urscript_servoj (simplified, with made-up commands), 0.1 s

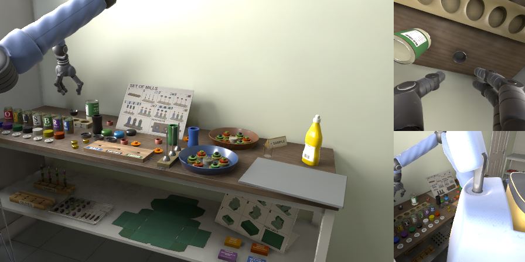R joints -45 138 37 112 -56 3 81, 803 -362 149, 33 -10 -94, 31 95 1, 63, tips 0 -43 177, 15 42 178, -15 41 178. Torso joints 548. Base. Camera -1200 -716 577, 93 -19 -32, -18 -98 5
servoj([-0.7830, 2.4156, 0.6520, 1.9602, -0.9818, 0.0490, 1.4066])
rq_move(150)
set_thumb([0.000, -0.043, 0.177])
set_index([0.015, 0.042, 0.178])
set_middle([-0.015, 0.041, 0.178])
set_torso([0.548])
set_base([0.000, 0.000, 0.0000])

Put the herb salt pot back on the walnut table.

servoj([-0.7359, 2.4190, 0.6577, 1.9666, -1.0106, 0.0934, 1.4105])
rq_move(149)
set_thumb([0.000, -0.044, 0.177])
set_middle([-0.015, 0.042, 0.178])
set_base([0.000, 0.000, -0.0001])
